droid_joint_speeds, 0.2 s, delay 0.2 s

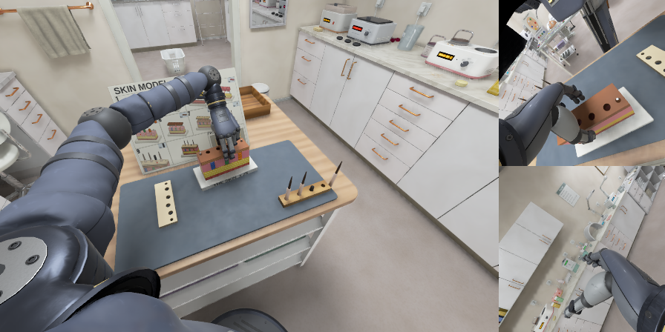R joints 62 102 -16 142 -137 102 -16, 375 -474 523, 98 -20 0, -20 -97 -11, 96, tips 15 -12 123, 21 106 124, 4 106 125, -13 107 122, -28 104 102. L joints 80 48 -77 64 117 -105 -107, 532 317 121, 0 0 -100, 62 79 0, 68, tips 15 -5 125, 24 -88 125, 6 -88 126, -10 -41 65, -21 -39 59. Torso joints 695. Base. Head 25 47. Camera 123 33 557, 62 29 -73, 42 -91 0

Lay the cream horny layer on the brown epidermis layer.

[0.01, 0.01, -0.02, 0.03, 0.00, 0.00, 0.03, 0.00, 0.000, 0.000, 0.000, 0.000, 0.000, 0.000, 0.000, 0.000, 0.000, 0.000, 0.000, 0.000, 0.000, 0.000, 0.000, 0.12, 0.46, 0.00, 0.63, 0.26, 0.22, 0.62, 0.28, 0.000, 0.000, 0.000, 0.000, 0.000, 0.000, 0.000, 0.000, 0.000, 0.000, 0.000, 0.000, 0.000, 0.000, 0.000, 0.009, 0.000, 0.000, 0.00, 0.00, 0.00]
